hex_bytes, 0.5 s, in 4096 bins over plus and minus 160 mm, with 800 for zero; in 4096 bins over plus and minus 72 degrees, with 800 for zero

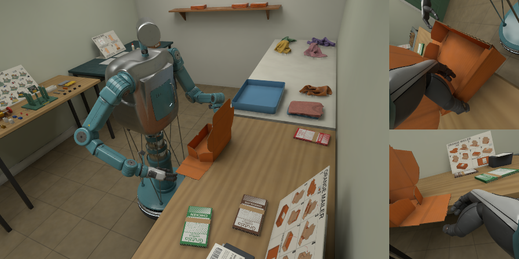R -208 910 973, 57 57 59, 72 1 -70, 39, tips 15 20 124, 21 74 125, 4 74 125. L 89 886 1263, 40 92 -2, 48 -20 85, 75, tips 15 -2 125, 22 -92 125, 4 -92 125. Base. Camera 1686, -5 55 83, 100 9 0

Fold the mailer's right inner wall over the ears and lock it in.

7A973BA648017FF7F59568008008008008008008008008007837C592C7F980480038E800800800800800800800800800800800800
